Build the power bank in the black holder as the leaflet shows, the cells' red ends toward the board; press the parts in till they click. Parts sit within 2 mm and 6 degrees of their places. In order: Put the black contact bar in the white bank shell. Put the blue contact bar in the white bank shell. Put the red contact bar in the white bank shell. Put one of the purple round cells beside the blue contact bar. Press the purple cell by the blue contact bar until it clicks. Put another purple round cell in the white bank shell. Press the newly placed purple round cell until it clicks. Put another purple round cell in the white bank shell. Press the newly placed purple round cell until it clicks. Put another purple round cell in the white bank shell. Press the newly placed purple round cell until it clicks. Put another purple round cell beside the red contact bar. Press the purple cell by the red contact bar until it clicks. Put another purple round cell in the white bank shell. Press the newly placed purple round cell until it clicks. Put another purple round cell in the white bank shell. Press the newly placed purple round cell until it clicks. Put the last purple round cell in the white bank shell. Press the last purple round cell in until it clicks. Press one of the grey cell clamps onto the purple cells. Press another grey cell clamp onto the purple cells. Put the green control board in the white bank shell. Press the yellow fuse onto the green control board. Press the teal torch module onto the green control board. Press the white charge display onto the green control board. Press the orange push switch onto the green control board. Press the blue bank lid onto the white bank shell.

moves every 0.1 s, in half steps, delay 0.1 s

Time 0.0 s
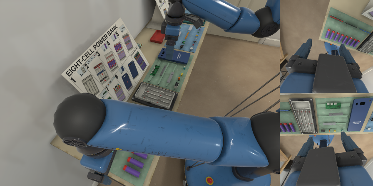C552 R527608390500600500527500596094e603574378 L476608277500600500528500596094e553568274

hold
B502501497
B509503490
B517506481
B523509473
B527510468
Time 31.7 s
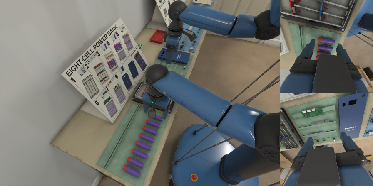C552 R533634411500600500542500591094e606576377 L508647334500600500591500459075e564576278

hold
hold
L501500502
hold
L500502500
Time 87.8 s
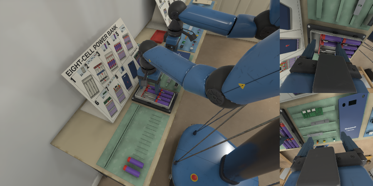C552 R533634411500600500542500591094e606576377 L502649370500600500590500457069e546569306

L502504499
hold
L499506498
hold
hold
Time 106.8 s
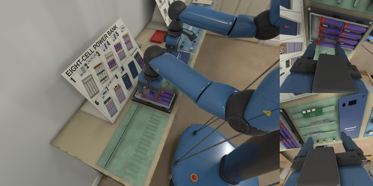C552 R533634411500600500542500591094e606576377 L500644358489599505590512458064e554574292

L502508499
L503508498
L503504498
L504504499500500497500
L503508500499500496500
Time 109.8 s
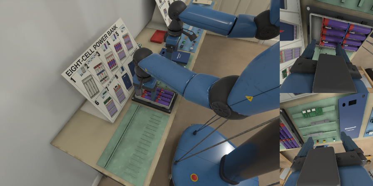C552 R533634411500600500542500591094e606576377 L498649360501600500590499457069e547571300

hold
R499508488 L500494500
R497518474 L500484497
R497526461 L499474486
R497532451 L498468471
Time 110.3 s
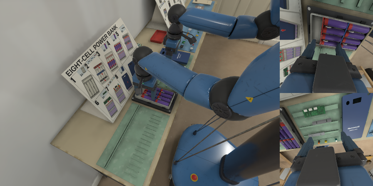C552 R533636407500600500542500591094e606576377 L498647359501600500590500457069e547572299

R498538448 L495464455
R497540451 L494462441
R496536460 L493466427
R498530471 L491472418
R499520486 L490474413
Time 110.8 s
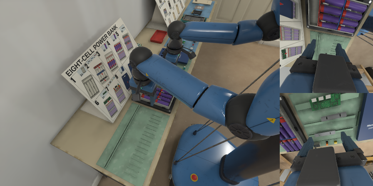C552 R532646395500600500542500591094e608576376 L496637344500600501591500458069e553575290

R499512496 L491472411
R500504500 L491472411
L492474412
L492478425
L493482439
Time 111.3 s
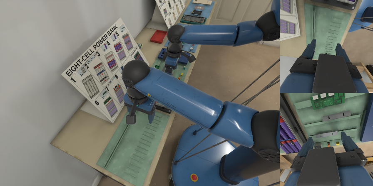C552 R532649394500600500542500591094e608576376 L493630320500600501591500458069e561576280

L494488454
L495492468
L498494484
L501498494
hold
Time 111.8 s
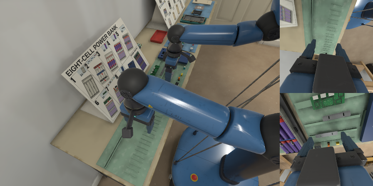C552 R532649394500600500542500591094e608576376 L492627311500600501591500458069e564576278

hold
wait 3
R500516500
R500530500
R500526500
R500516500
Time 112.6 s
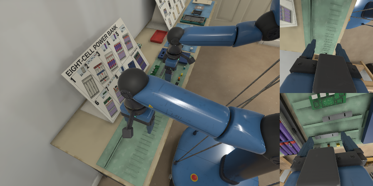C552 R532652394500600500542500591094e608576376 L492627311500600500591500458069e565576278

R500508500
hold
hold
R502500499500500500460
R502500499500500500460
R500500500500500500460
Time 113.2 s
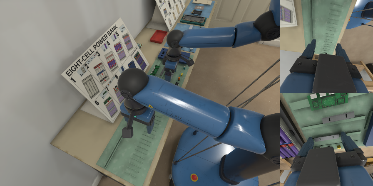C552 R532655394500600500542500591094e607576376 L492627311500600500591500458069e565576278

R501500502500500500460
R501500502500500500490
R500498500500500500490
R500498500500500500490
hold
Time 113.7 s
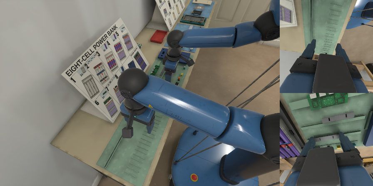C552 R532655394500600500542500591083e607576376 L492627311500600500591500458069e565576278

hold
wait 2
R500486500
R500474497
R494470487
R487472474
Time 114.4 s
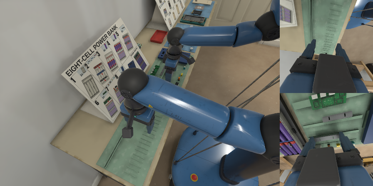C552 R532651394500600500542500591083e608576376 L492627311500600500591500458069e565576278

R482474461
R476474450
R472482438
R466494428
R465498423
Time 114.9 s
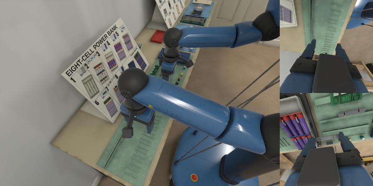C552 R525645380500600501542499591083e605576376 L492627311500600500591500458069e565576278

R466500425498502501500
R469502435
R476504447
R482504461
R486504473
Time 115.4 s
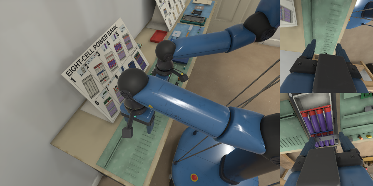C552 R517646363500600500543500590083e596575373 L492627311500600500591500458069e565576278

R494506487
R499506496
hold
hold
hold
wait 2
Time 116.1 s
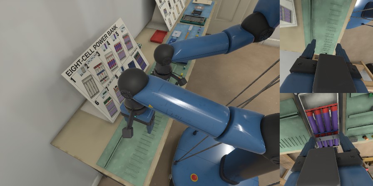C552 R516647360500600500543500590083e594575373 L492627311500600500591500458069e565576278

hold
R500502500
R503504500
R503506500
R500508500
R500506500
R500506500
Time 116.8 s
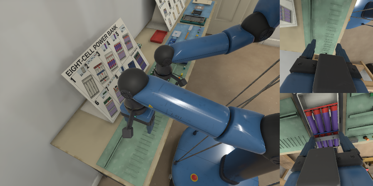C552 R516648360499600500543500590083e594575373 L492627311500600500591500458069e565576278

hold
hold
R502502499
hold
hold
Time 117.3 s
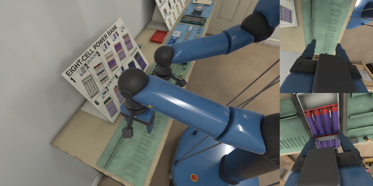C552 R516649360499600500543500590083e594575373 L492627311500600500591500458069e565576278

R502500499
R502500499500500500514
R502500499500500500507
hold
hold
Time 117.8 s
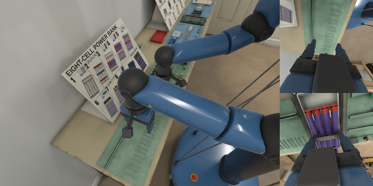C552 R516649360498600501543500590083e594575373 L492627311500600500591500458069e565576278

hold
R500498500
hold
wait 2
R500490500
R500480503
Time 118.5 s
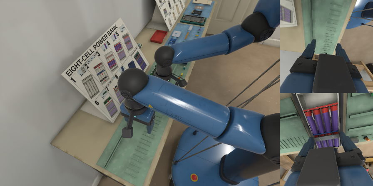C552 R516649360499600500543500590090e594575373 L492627311500600500591500458069e565576278

R501480514
R502482529
R505484545499498498500
R507486558499498498504
R507494573
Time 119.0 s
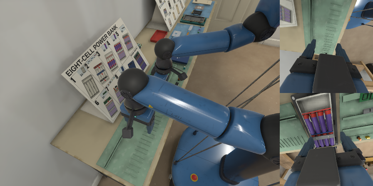C552 R516644366499600500542501591090e596575374 L492627310500600500591500458069e565576278

R509502585502498499500
R508506591
R509506592
R508506591
R508506588501498502500
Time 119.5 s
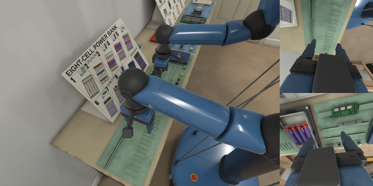C552 R519644389500600499541501591094e597575377 L492627311500600500591500458069e565576278

R507508576
R506512562
R503514546502500499500
R503512533
R501510517
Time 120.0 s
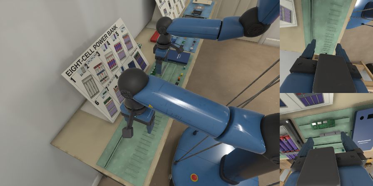C552 R521647408500600499540501592094e595575381 L492627311500600500591500458069e565576278

R501508504
hold
R500502500
hold
hold
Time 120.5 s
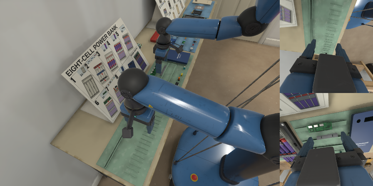C552 R521649410500600500540500592094e594574382 L492627311500600500591500458069e565576278

hold
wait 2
R502512499
R502526499500502500500
R500526500
R500520500500502500500
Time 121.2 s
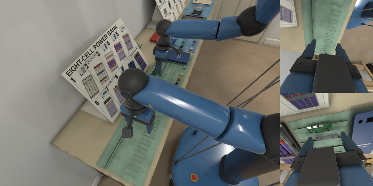C552 R521652410500600500541500591094e593574382 L492627311500600500591500458069e565576278

R500516500
R500512500
R500506500
R500502500
hold
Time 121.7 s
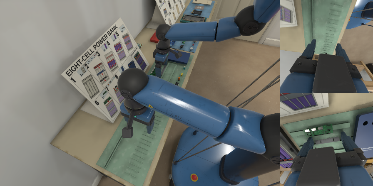C552 R521656410500600500541500591094e592574382 L492627311500600500591500458069e565576278

R500500500500500500460
R500500500500500500460
R500500500500500500460
hold
R500498500500500500460
R500498500500500500490
R500500500500500500490
